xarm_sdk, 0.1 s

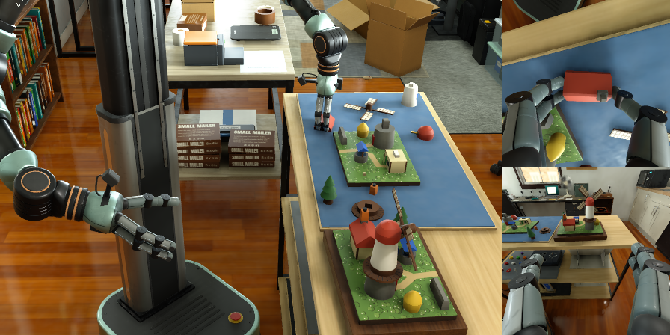R 461 -327 190, 65 70 -29, 74 -67 3, 126, tips 0 -75 146, 12 74 147, -12 74 147. L 210 418 32, 0 0 -100, -51 86 0, 65, tips 0 43 145, 12 -39 146, -12 -39 147. Base. Camera 1186 -832 862, -60 59 -53, 70 72 0
right.set_servo_cartesian([460.7, -327.3, 190.0, 173.7, -72.9, 53.8])
right.set_gripper_position(850)
right.move_thumb(0.0, -74.9, 145.6)
right.move_index(11.5, 73.6, 146.7)
right.move_middle(-11.5, 73.6, 146.7)
left.set_servo_cartesian([210.2, 418.3, 32.1, 179.9, 0.2, -149.5])
left.set_gripper_position(436)
left.move_thumb(0.0, 42.9, 145.3)
left.move_index(11.5, -39.0, 146.0)
left.move_middle(-11.5, -38.8, 146.6)
base.move(0.0, 0.0, 0.0)

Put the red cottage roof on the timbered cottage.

right.set_servo_cartesian([460.6, -327.5, 190.0, 173.5, -72.9, 53.9])
left.set_servo_cartesian([210.1, 418.1, 32.3, 179.9, 0.2, -149.5])
left.set_gripper_position(315)
left.move_thumb(0.0, 28.6, 143.7)
left.move_index(11.5, -29.4, 145.6)
left.move_middle(-11.5, -30.6, 145.7)
base.move(0.1, 0.0, 0.0)
